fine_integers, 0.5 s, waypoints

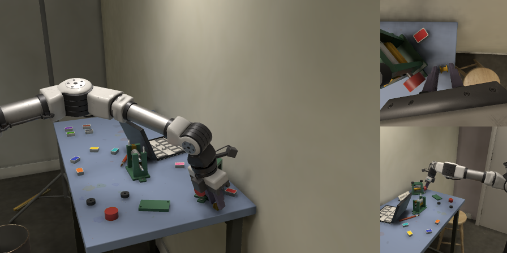R 874 -252 26, 34 4 -94, 9 -100 0, 26. Base. Camera 304 -1002 603, 51 79 -35, 84 -54 0
87405,-25186,2581,-30702,-1402,-5460,2588,0,0,0

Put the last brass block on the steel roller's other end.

87404,-25185,2441,-30673,-1593,-5440,0,-4,6,0
